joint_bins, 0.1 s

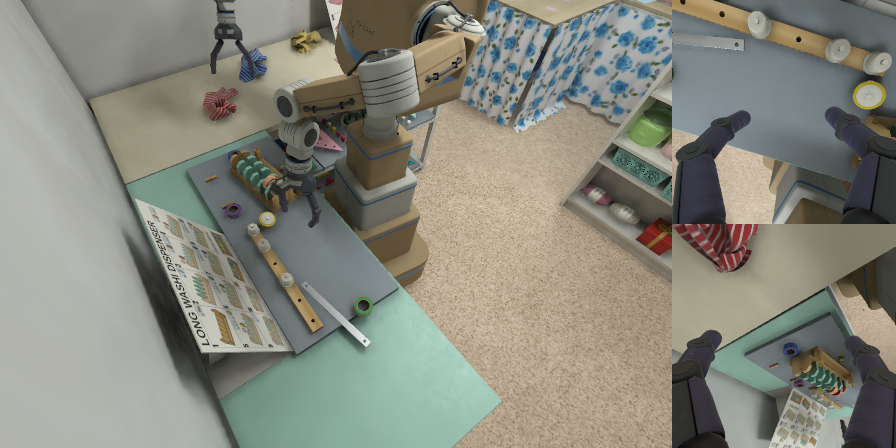R joints 102 67 -107 102 -64 11 -23, 404 -372 1009, 17 30 -94, -86 50 0, 120, tips 0 -69 147, 0 68 147. L joints 104 31 -122 98 -67 -3 -88, 436 305 964, 14 13 -98, 46 -89 -5, 72, tips 0 48 146, 0 -41 147. Torso joints 589. Base. Camera 604 857 1675, -27 -54 -80, -90 44 0

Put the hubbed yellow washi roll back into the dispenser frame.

128 128 128 128 128 128 128 244 128 128 128 128 128 128 124 118 131 124 125 122 149 128 128 126 128 128 128 128 128 128 128 128
